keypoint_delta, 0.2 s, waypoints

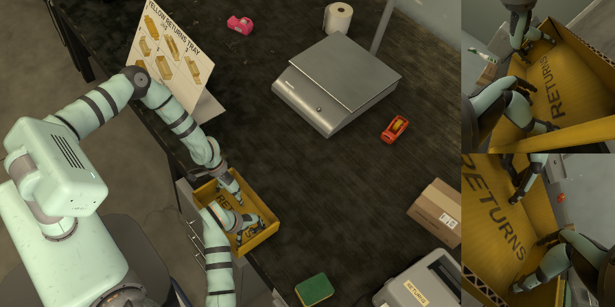R 73 1237 511, 24 93 -28, 80 -3 59, 58, tips 18 -11 103, 18 82 106, 5 37 63. L 2 1251 647, 1 100 1, -83 1 56, 55, tips 16 7 102, 13 -86 104, 5 -36 63. Base. Camera 2062, 0 84 55, 100 0 0

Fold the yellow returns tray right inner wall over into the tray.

R509504492504498501497499494t492500499i493498499m500500500 L498512502511499490484500508t501500500i500512502m500500500 B500499500
